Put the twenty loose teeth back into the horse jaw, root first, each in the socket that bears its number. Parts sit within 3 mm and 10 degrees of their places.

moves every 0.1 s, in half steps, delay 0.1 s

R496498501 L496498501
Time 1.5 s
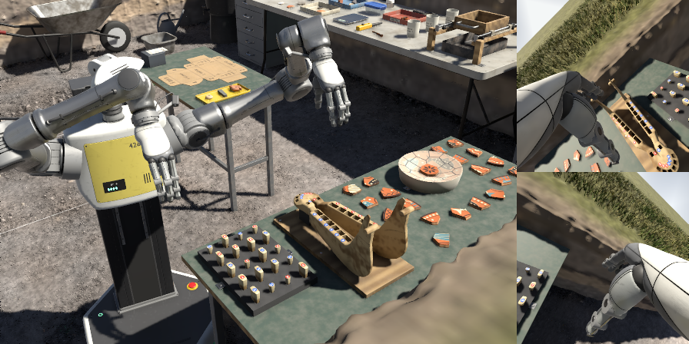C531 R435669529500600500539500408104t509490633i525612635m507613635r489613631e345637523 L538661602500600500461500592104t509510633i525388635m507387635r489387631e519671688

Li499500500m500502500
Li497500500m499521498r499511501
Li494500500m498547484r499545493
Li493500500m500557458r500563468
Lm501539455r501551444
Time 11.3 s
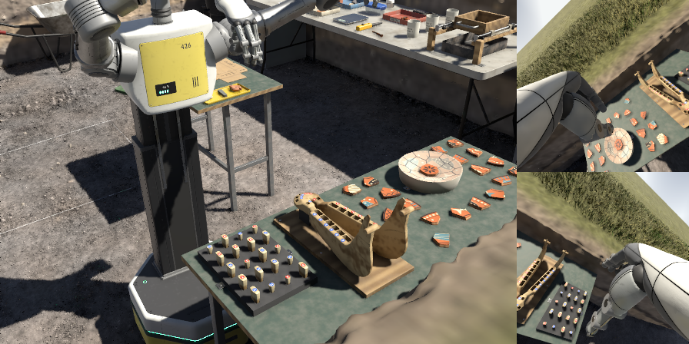C531 R484610589500600500548500413104t509490633i525612635m507613635r489613631e395578573 L579602672500600500452500587013t515470634i517429636m507453580r489457572e550612755

R497498503 L497498503
L501504506
L508514506499498502500
L513528505497498503500
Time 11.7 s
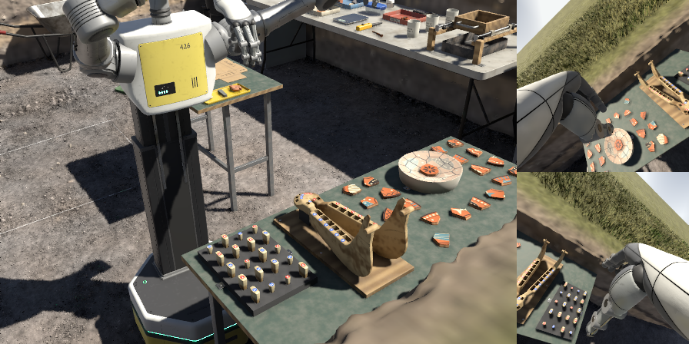C531 R484610588500600500548500412104t509490633i525612635m507613635r489613631e395578573 L578603672500600500452500588013t515470634i517429636m507453580r489457572e550613755

L519542504495498503500e508544506
L525558502493496506500e510560506
L528576498492496508500e511572502
L528592489490498510500e509588502
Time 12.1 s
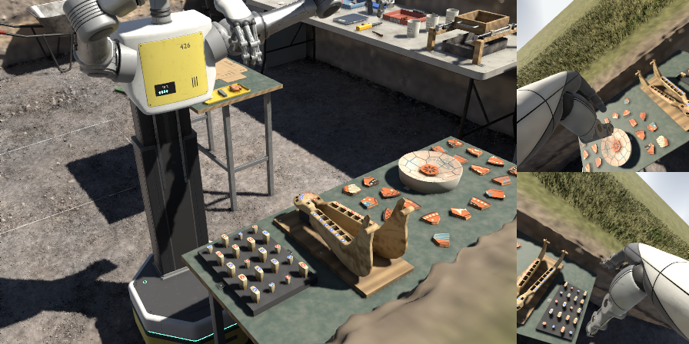C531 R484610588500600500548500412104t509490633i525612635m507613635r489613631e395578573 L583612672496600496450501586013t515470634i517429636m507453580r489457572e551622757

Re502500500 L523606476488500511500e510602491
L515620460487504513500e510612479
L502630438487508515500e508624463
L484634411485512516500e505628443
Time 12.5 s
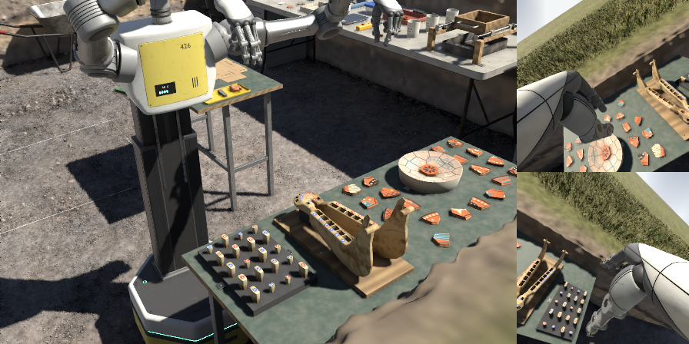C531 R484610588500600500548500413104t509490633i525612635m507613635r489613631e395578573 L589635667487598488450504586013t515470634i517429636m507453580r489457572e553643755

L459636384485516514500e499634424
L433634360484522512500e492634405
L405628337484528510500e486628384
L377620321487536505500e477618366
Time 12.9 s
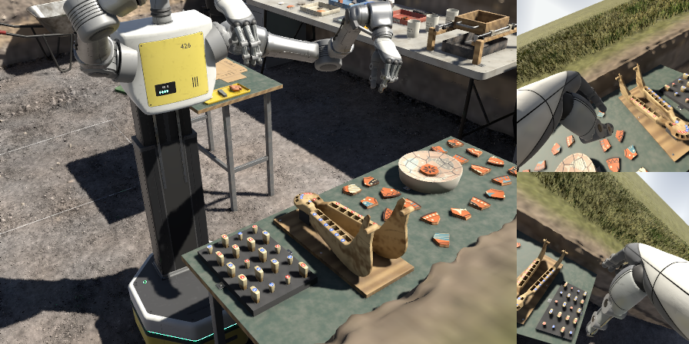C531 R484610588500600500548500412104t509490633i525612635m507613635r489613631e394578573 L581665643474595481460507591013t515470634i517429636m507453580r489457572e554671740

L356610320489542496500e467600358
L344602331493544485500e460582361
L338596349497546476500e457562368
L334586366497548470500e454548373
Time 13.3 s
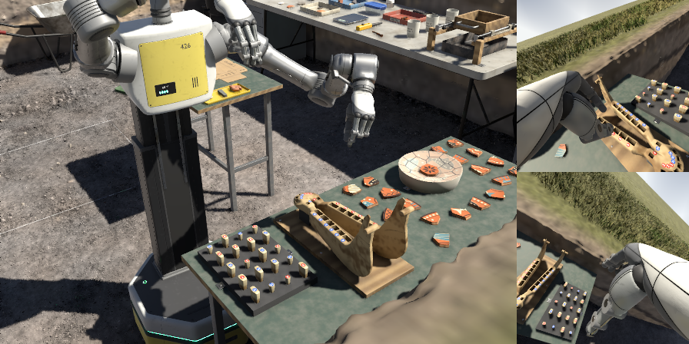C531 R484610588500600500548500412104t509490633i525612635m507613635r489613631e395578573 L552690605470594484489514598013t515470634i517429636m507453580r489457572e547692710

L329576381496550464500e450536380
L326562396493550463500e447526387
L326548413489550461500e445518396
L328538429487550462500e445512404
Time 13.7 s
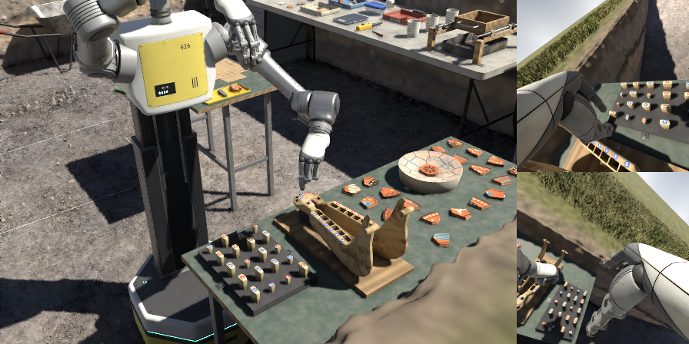C531 R484610588500600500548500412104t509490633i525612635m507613635r489613631e395578573 L517707578489599490529513595013t515470634i517429636m507453580r489457572e537700684

L335528444486548464500e447504412
L349518459486544466500e449500423
L366512471485540469500
L382510480485536473500
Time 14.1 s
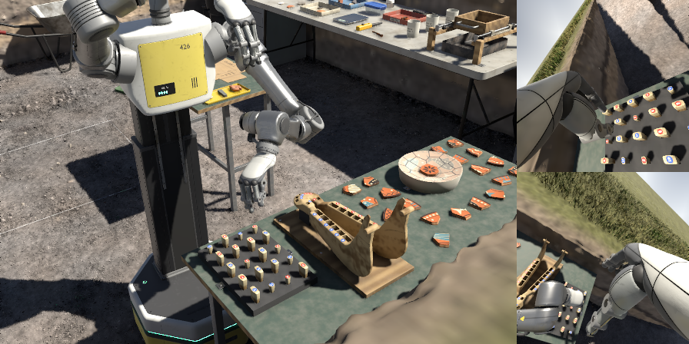C531 R484610588500600500548500412104t509490633i525612635m507613635r489613631e395578573 L482713565511598481563508577013t515470634i517429636m507453580r489457572e526701665

L403506488488530476500
L424502493490524482500
L446502498491518488500
L467500501494510493500
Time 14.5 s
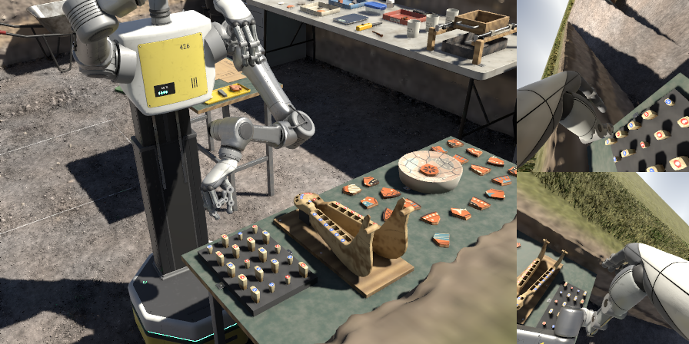C531 R483610588500600500548500412104t509490633i525612635m507613635r489613631e395578573 L461715560523592468580501560013t515470634i517429636m507453580r489457572e518700655

L486498501
hold
hold
hold
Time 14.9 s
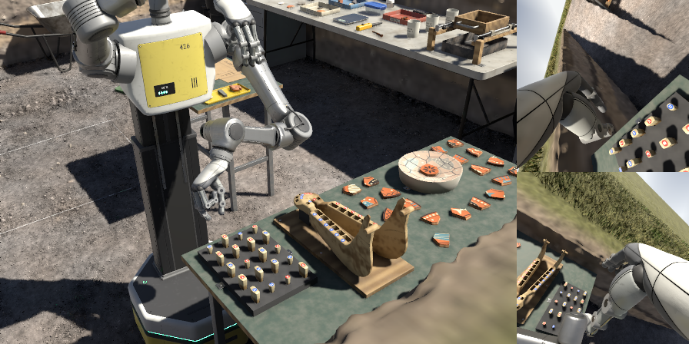C531 R484610588500600500548500412104t509490633i525612635m507613635r489613631e395578573 L457715560524591465582500557013t515470634i517429636m507453580r489457572e516700653

hold
L501500504
hold
L501498504
L500498502
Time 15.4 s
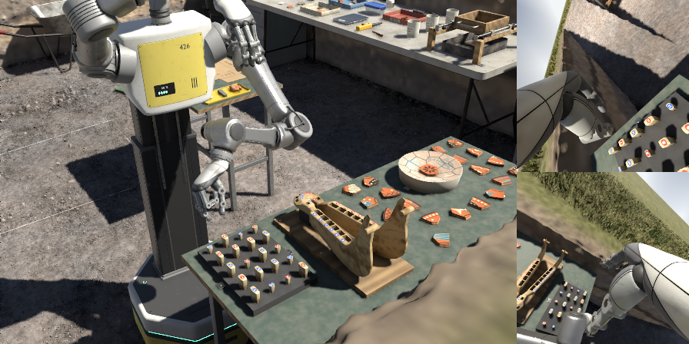C531 R484610588500600500548500412104t509490633i525612635m507613635r489613631e395578573 L457715560524591465582500557013t515470634i517429636m507453580r489457572e516700654

hold
hold
L499520502
L499544502
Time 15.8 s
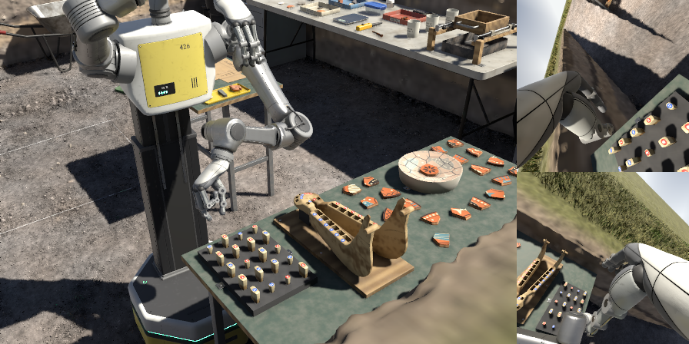C531 R484610588500600500548500412104t509490633i525612635m507613635r489613631e395578573 L458715560524591465582500557013t515470634i517429636m507453580r489457572e517700654

L499568502
L499584502500502500500
L499596502
L499598502
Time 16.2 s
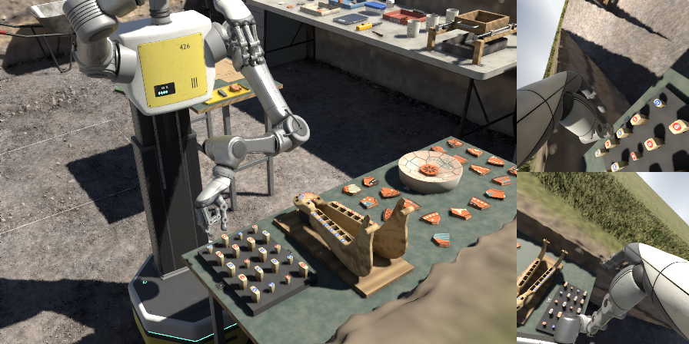C531 R484610588500600500548500412104t509490633i525612635m507613635r489613631e395578573 L457732560524591466583500556013t515470634i517429636m507453580r489457572e515705659

L499586502
L499568502
L499550502
L499532502
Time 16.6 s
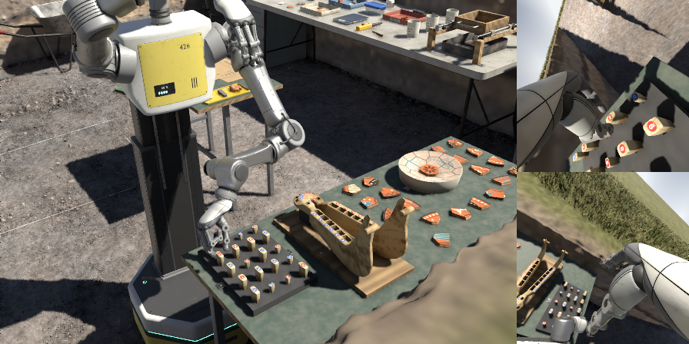C531 R484610588500600500548500412104t509490633i525612635m507613635r489613631e395578573 L457749560524591466583500556013t515470634i517429636m507453580r489457572e511711664

L499516502
hold
hold
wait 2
Lt500499500i500503499
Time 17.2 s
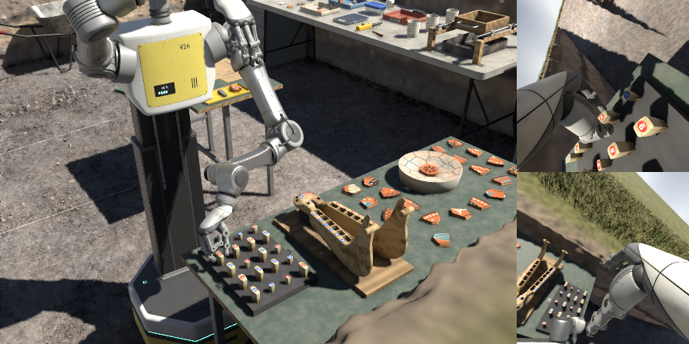C531 R484610588500600500548500412104t509490633i525612635m507613635r489613631e395578573 L457753560524591465583500556013t515470634i517429636m507453580r489457572e510712666

Lt501495501i500506500
Lt501496500
Lt501495500i500505500
Lt501495500
Lt500496499i501505498m500500499r500500499
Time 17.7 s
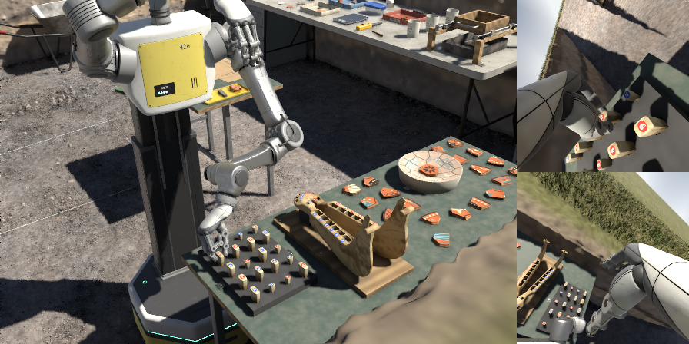C531 R484610588500600500548500412104t509490633i525612635m507613635r489613631e395578573 L457752560524591465583500556006t516466634i517435636m507453580r489457572e510712666

Lt501490497i502511496m500500497r500500497
Lt501485495i503517494m500500496r500500497
L498494500t501484495r500500497
L498478500t501484495m500500497r500500497
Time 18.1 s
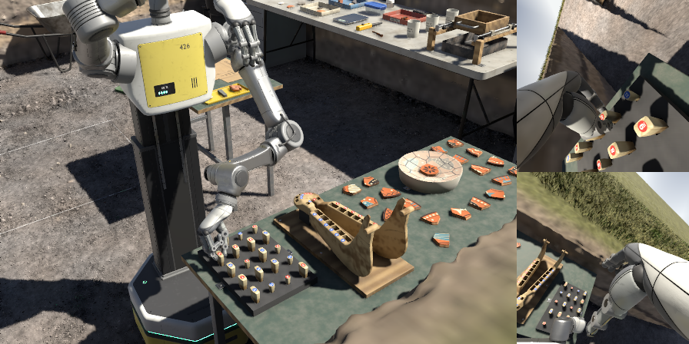C531 R484610588500600500548500412104t509490633i525612635m507613635r489613631e395578573 L457752560524591465583500556002t516464634i517438635m507453578r489457569e510712666

L500456502t501484494m500500497r500500497
L507432503t501484494m500500497r500500497
L517416504500498500500t501485495i502514495m500500497r500499497
L545422506t501484495m500500497r500499497
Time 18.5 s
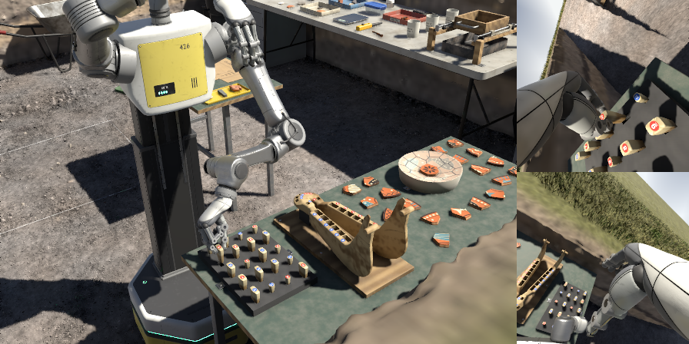C531 R484610588500600500548500412104t509490633i525612635m507613635r489613631e395578573 L458744560524591465583500556002t516463634i518438635m507452574r489457565e512710664

L574440510500498500500t501484495i502515494m500500497r500499497
L595458511500498500500t502484495m500500497
L604472513500496500500t502485495m500500497r500499498
L606478513t502484495m500499497r500498499
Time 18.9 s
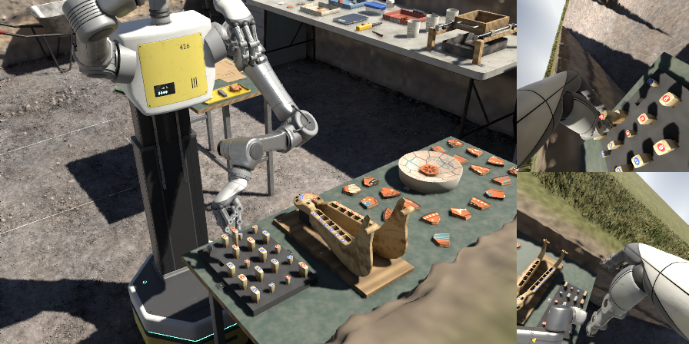C531 R483610588500600500548500413104t509490633i525612635m507613635r489613631e395578573 L472731562524591465582500557002t516463634i517438635m507452570r489455561e524703665

L604478513500496500500t502484495e554470537
L604478513t502484495e549468536
L604480513500496500500t502484495
L606482513500496500500t502484495
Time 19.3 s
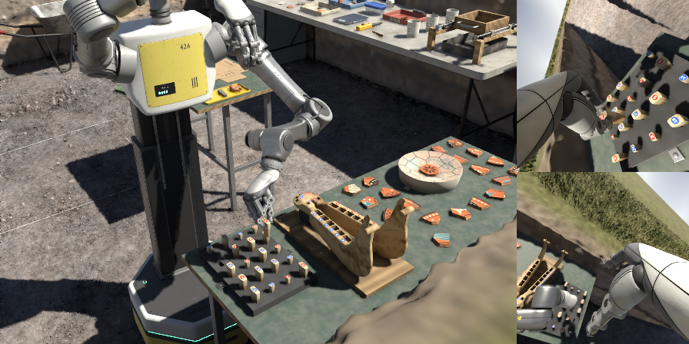C531 R484610588500600500548500413104t509490633i525612635m507613635r489613631e395578573 L495726564525591465581501559003t516463634i517438635m507451568r489453560e536696674

L604484513500496500500t502484495
L604484513500496500500t502484495
L604486513500496500500t502484495
L604486513t502484495
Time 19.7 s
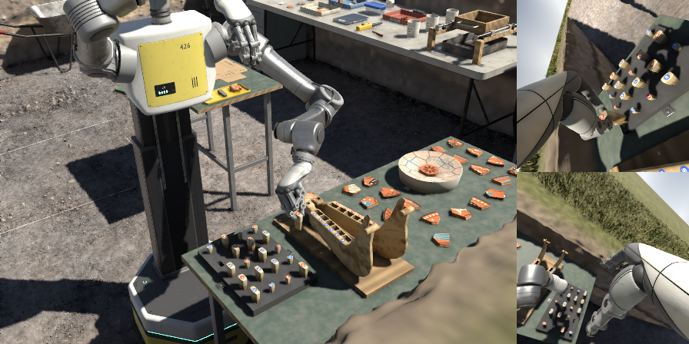C531 R484610588500600500548500412104t509490633i525612635m507613635r489613631e395578573 L518723567525591466579501561003t516463634i517438635m507451567r489453560e546688682

L604488513500496500500t502484495
L606490513t502484495
L605490511500496500500t502484495
L603490511t501484495
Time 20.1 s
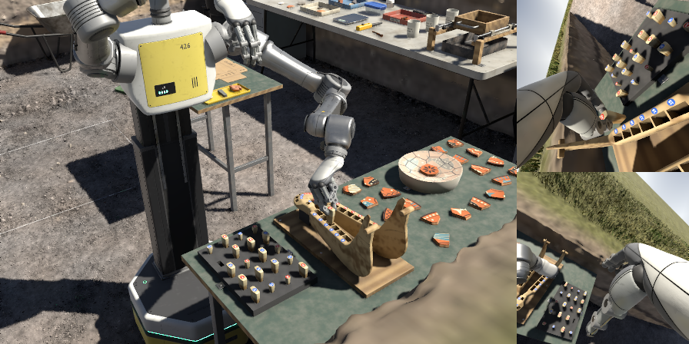C531 R484610588500600500548500412104t509490633i525612635m507613635r489613631e395578573 L542721570525591466577502563003t516463634i517438635m507451567r489453560e553679688

L600494514500498498500t501484495
L591504512500498498500t501484495
L574514510t501484495
L545524506500498500500t501485495
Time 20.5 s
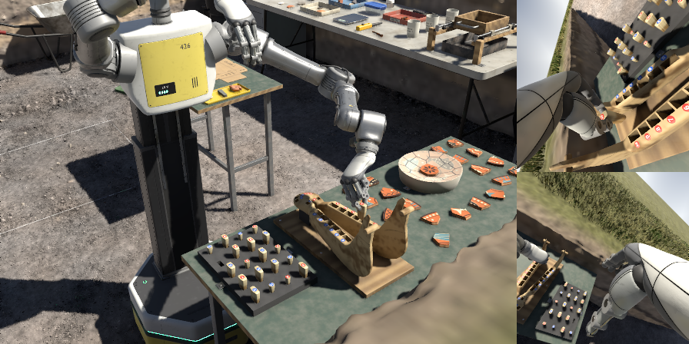C531 R484610588500600500548500412104t509490633i525612635m507613635r489613631e395578573 L564721572526591466577502564003t516463634i517438635m507451567r489453560e556674689

L515528503t501485495
L496520501t501485495i502514495
Lt501484495
Lt501484495
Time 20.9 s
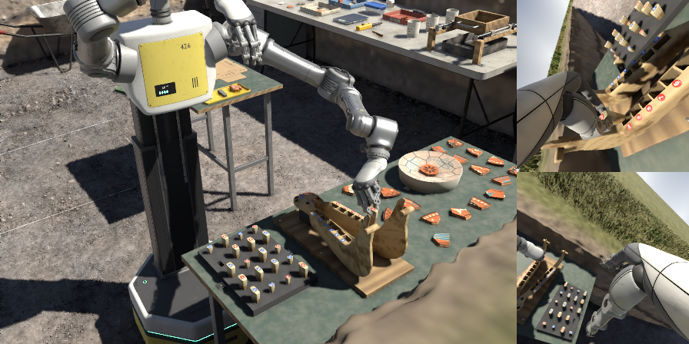C531 R484610588500600500548500412104t509490633i525612635m507613635r489613631e395578573 L570726573526591467576502565003t516464634i517438635m507451567r489453560e555675688

Lt501485495
Lt501486495
Lt501486496
Lt501486496i502514495
L496496501t501486496
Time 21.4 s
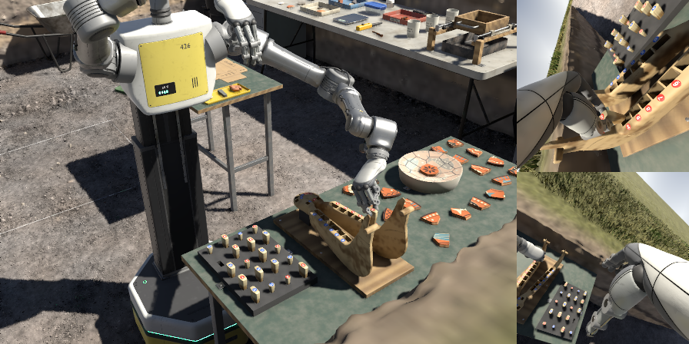C531 R484610588500600500548500412104t509490633i525612635m507613635r489613631e395578573 L570726573526591467576502565003t516463634i517438635m507451567r489453560e555675688

Lt501486495i502513495
L496496501t501487496
Lt501488496i502512496
Lt501487496
L497498503t501487496i502513496
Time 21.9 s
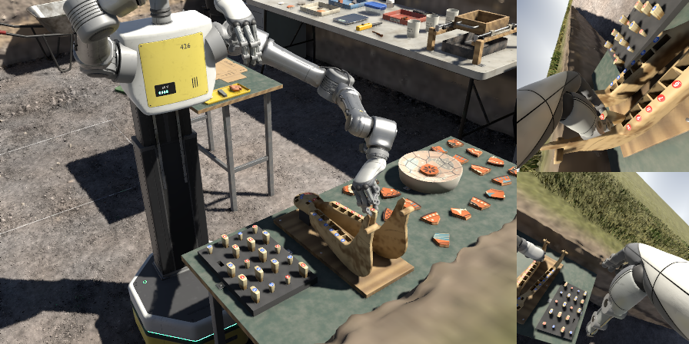C531 R484610588500600500548500412104t509490633i525612635m507613635r489613631e395578573 L570726573526591467576502565003t516463634i517438635m507451567r489453560e555675688

L497502505t501487496i502513495
L499512504t501487496
L499524502498500500500t501488496i502511496
L496532501t501488496
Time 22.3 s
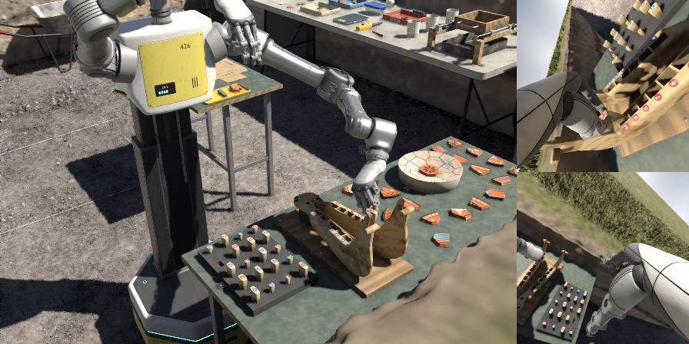C531 R484610588500600500548500412104t509490633i525612635m507613635r489613631e395578573 L570728573526591466576502565003t516463634i517438635m507451567r489453560e555676688

L496534501t501487496i502512496
L496528501t501486495i502513495
L496516501t501486496i502514495
L499506502t501486496
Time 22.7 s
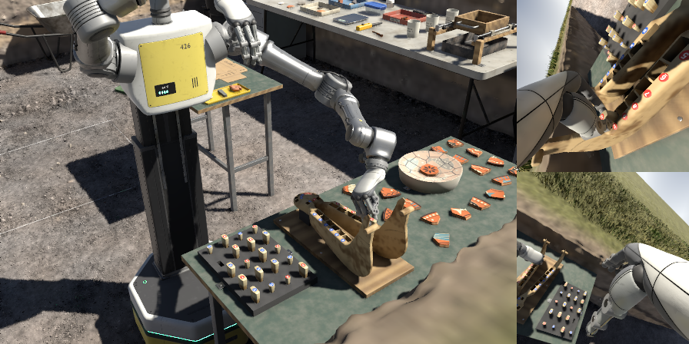C531 R484610588500600500548500412104t509490633i525612635m507613635r489613631e395578573 L570736573526590466576503565003t516463634i517438635m507451567r489453560e553679688

Lt501485495
Lt501486495
Lt501486495
Lt501487496i502513495
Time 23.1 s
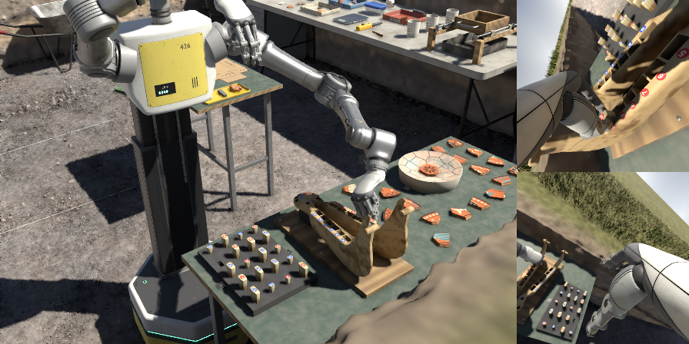C531 R484610588500600500548500412104t509490633i525612635m507613635r489613631e395578573 L570736573526590466576503565002t516463634i517438635m507451567r489453560e553680688

Lt500493498i501507498
Lt500500501i500500501
Lt500501500i500499500
L496498501
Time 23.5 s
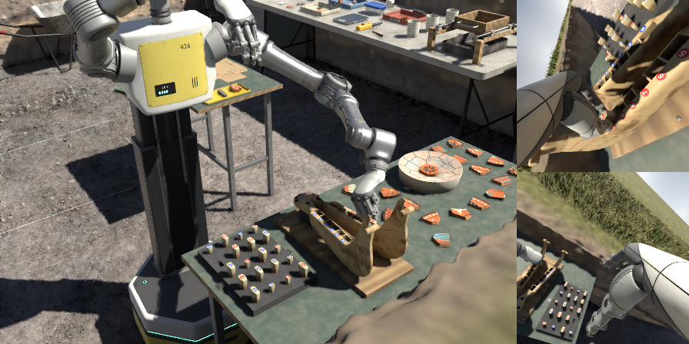C531 R484610588500600500548500412104t509490633i525612635m507613635r489613631e395578573 L570736573526590466576503565005t516464634i517436636m507451567r489453560e553680688

Lt500500499i500499499
Lt500501500
Lt499505500i499495500m500500501
Lt499507500i499493500m500500502r500502505
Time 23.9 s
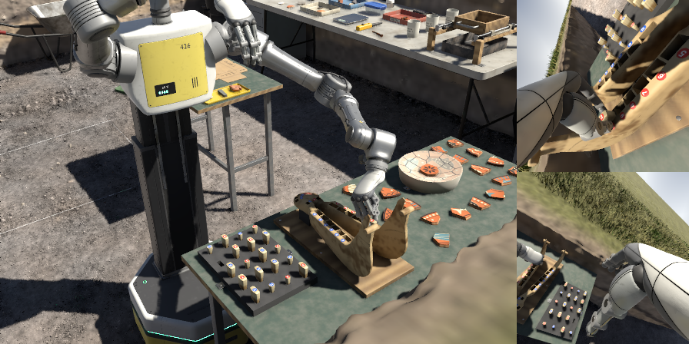C531 R484610588500600500548500412104t509490633i525612635m507613635r489613631e395578573 L570736573526590466576503565006t516466634i517435635m507451567r489453560e552680688

Lt499505500m500502508r500503507
Lt500501500m500501505r500503507
Li500499500m500501507r500501505
Lm500500506r500500504
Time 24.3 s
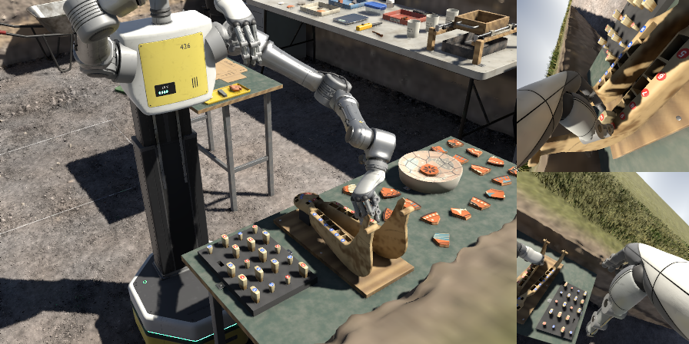C531 R484610588500600500548500412104t509490633i525612635m507613635r489613631e395578573 L570736573526590466576503565014t515471634i516428635m507453574r489457568e552680688

L496486501
L496466501
L482450502m499500501
L458446504
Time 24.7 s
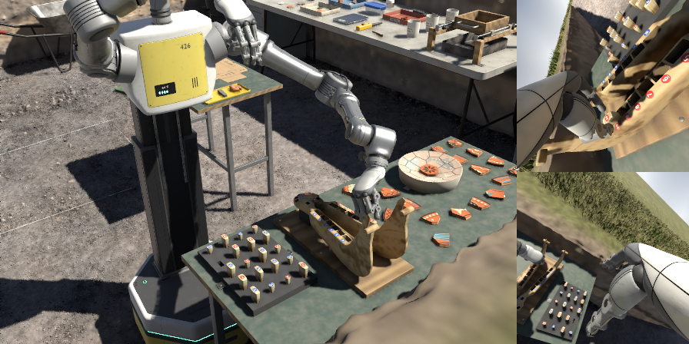C531 R484610588500600500548500412104t509490633i525612635m507613635r489613631e395578573 L569732573526590466576503565014t515471634i516428635m507453579r489457571e553679688

L430460506502502500500
L408482509
L393500508500502500500
L391506509500504500500
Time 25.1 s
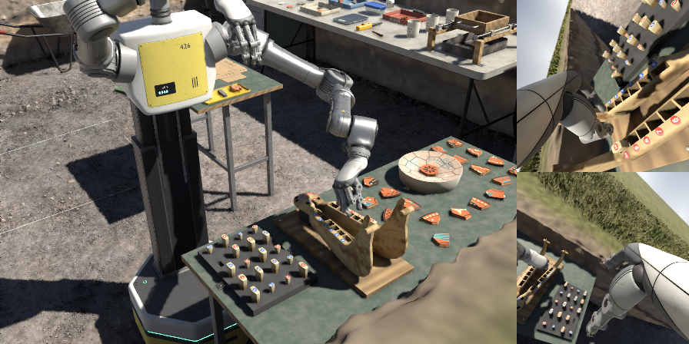C531 R484610588500600500548500412104t509490633i525612635m507613635r489613631e395578573 L554726574526590466576502565014t515471634i516428635m506453580r489456571e554678692

L391506509500504500500
L393506508500504500500
L391508509500504500500
L393508508500504500500
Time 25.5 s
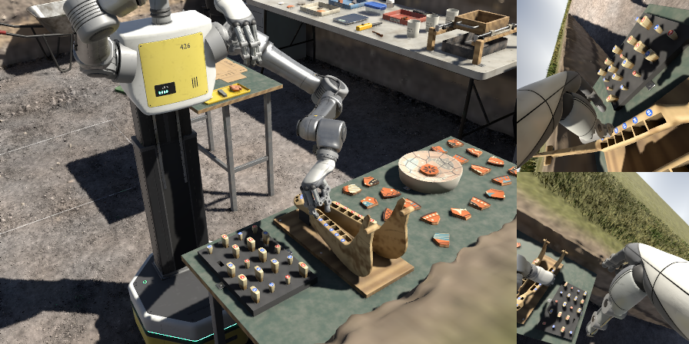C531 R484610588500600500548500412104t509490633i525612635m507613635r489613631e395578573 L531727576526590466578502563014t515471634i516428635m506453580r489456571e551685693

L393510508500504500500
L393512508500504500500
L393516508502504500500
L395516508502504500500
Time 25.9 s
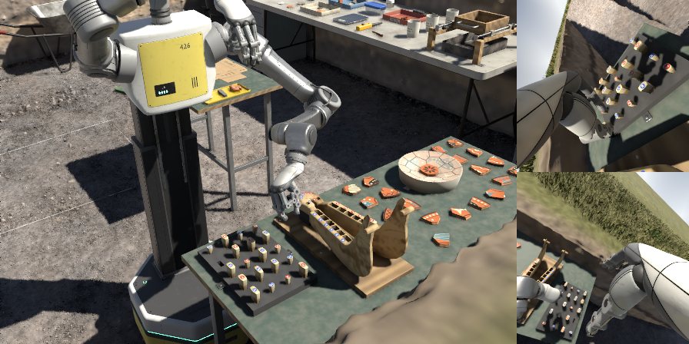C531 R484610588500600500548500412104t509490633i525612635m507613635r489613631e395578573 L508730578525590465580501560014t515471634i516428635m506453580r489456571e544694691

L395518508500504500500e447550475
L393518508500504500500
L393520508
L395520508500502498500
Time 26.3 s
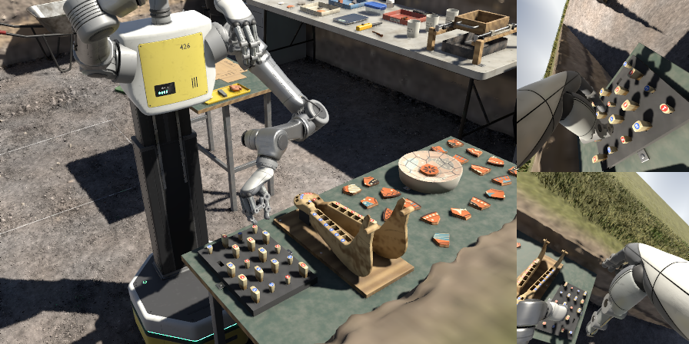C531 R484610588500600500548500412104t509490633i525612635m507613635r489613631e395578573 L486734579524591465581501558014t515471634i516428635m506453580r489456571e533704686

L397524509500504498500
L401532508
L419544506500502500500
L450556505
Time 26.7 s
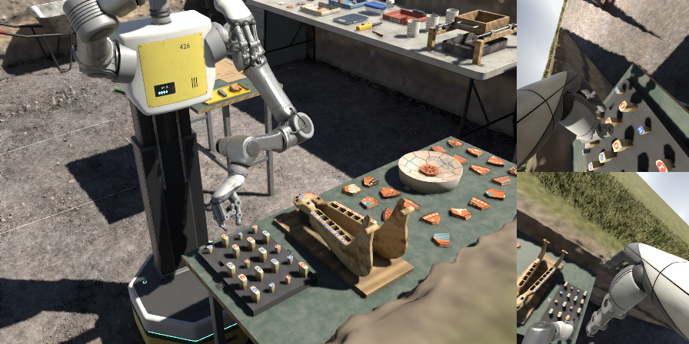C531 R484610588500600500548500412104t509490633i525612635m507613635r489613631e395578573 L464741580524590465582500557014t515471634i516428635m506453580r489456571e520713682

L478556503500502500500
L495544503
L499526502
L499510502
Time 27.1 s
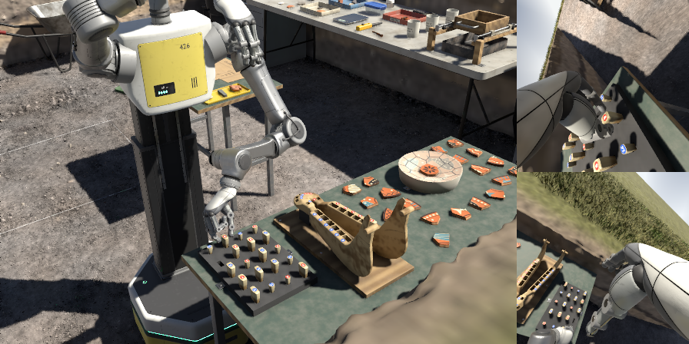C531 R484610588500600500548500412104t509490633i525612635m507613635r489613631e395578573 L460752581524590465583499556014t515471634i516428635m506453580r489456571e514718684

hold
hold
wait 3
L500498502
hold
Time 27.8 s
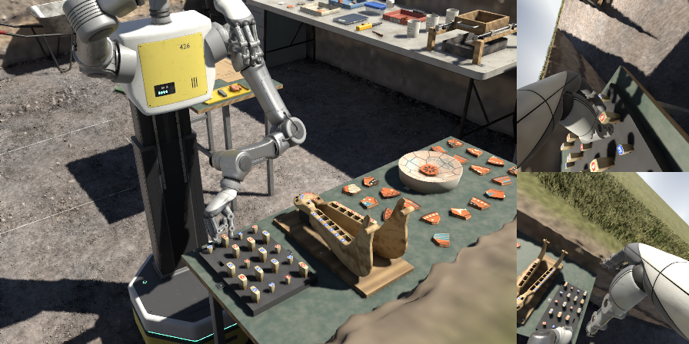C531 R484610588500600500548500412104t509490633i525612635m507613635r489613631e395578573 L460752581524590465583500556014t515471634i516428635m506453580r489456571e513718684

L500500500
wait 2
Lt500499500i500501500
Lt501496500i500505500
L499498502
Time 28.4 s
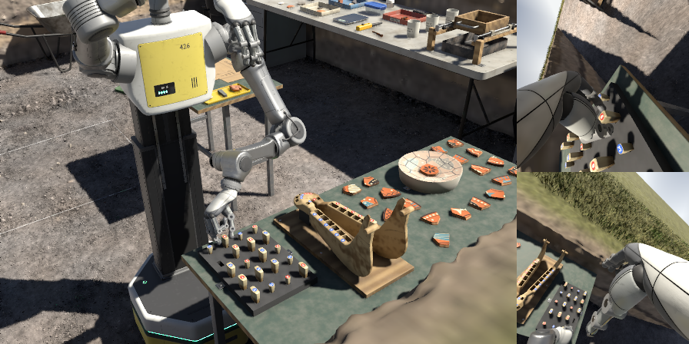C531 R484610588500600500548500412104t509490633i525612635m507613635r489613631e395578573 L460753581524590465583500556013t515470634i516428635m506453580r489456571e513718684

Lt500496500i500505500
Lt500497500i500505500
Lt500497500
Lt500497500
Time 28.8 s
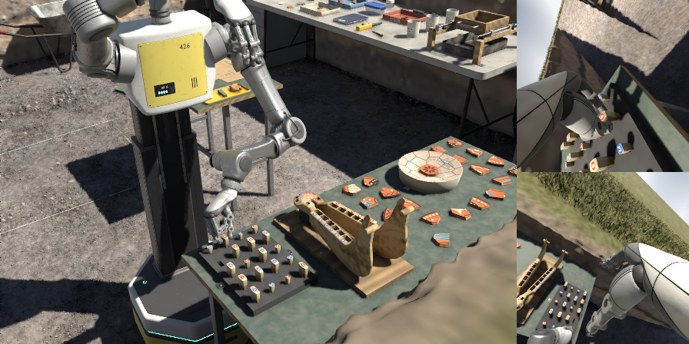C531 R484610588500600500548500412104t509490633i525612635m507613635r489613631e395578573 L460753581524590465583500556006t516466634i517434636m506453580r489456571e513718684

Lt500496499i501506498
Lt501490497i502512496m500500497r500500497
Lt501485495i503517494
L498494500t501485495m500500496r500500497
